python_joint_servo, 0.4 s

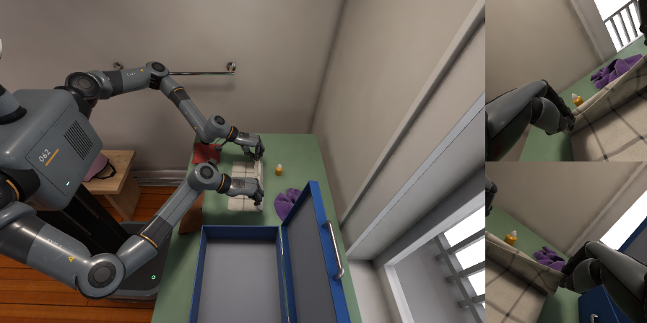R joints 53 32 -69 92 4 -65 84, 675 9 103, 35 5 -93, 94 1 35, 0, tips 16 40 124, 24 51 125, 6 49 125, -13 48 121. L joints 49 66 -74 100 7 -39 92, 680 218 79, 34 -7 -94, -94 -2 -34, 0, tips 15 -37 124, 23 -44 123, 6 -51 125, -13 -47 121. Torso joints 617. Base. Camera 666 -450 825, -5 65 -76, 100 5 -2
right.servo_j([0.929, 0.551, -1.198, 1.600, 0.064, -1.139, 1.464])
right.gripper.move(0.000)
right.move_thumb(0.016, 0.040, 0.124)
right.move_index(0.024, 0.051, 0.125)
right.move_middle(0.006, 0.049, 0.125)
right.move_ring(-0.013, 0.048, 0.121)
left.servo_j([0.849, 1.150, -1.288, 1.748, 0.117, -0.688, 1.613])
left.gripper.move(0.000)
left.move_thumb(0.015, -0.037, 0.124)
left.move_index(0.023, -0.044, 0.123)
left.move_middle(0.006, -0.051, 0.125)
left.move_ring(-0.013, -0.047, 0.121)
torso.move(0.617)
base.move(0.000, 0.000, 0.000)

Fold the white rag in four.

right.servo_j([0.902, 0.557, -1.243, 1.646, 0.015, -1.178, 1.510])
right.move_thumb(0.019, 0.059, 0.117)
right.move_index(0.023, 0.040, 0.120)
right.move_middle(0.006, 0.042, 0.122)
left.servo_j([0.841, 1.173, -1.303, 1.789, 0.148, -0.711, 1.595])
left.move_thumb(0.019, -0.058, 0.116)
left.move_index(0.023, -0.037, 0.120)
left.move_middle(0.006, -0.044, 0.122)
left.move_ring(-0.012, -0.047, 0.121)
torso.move(0.616)
